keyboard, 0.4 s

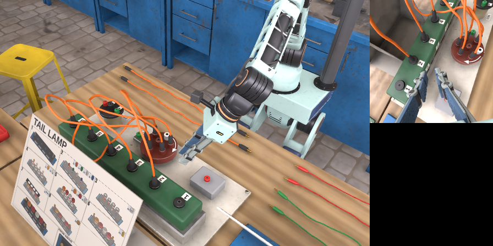R 20 719 651, -52 85 2, 5 0 100, 21. Base. Camera 905, 2 68 73, 100 -2 0

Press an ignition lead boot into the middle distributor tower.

> d44 f16 w78 k4 e11 l22
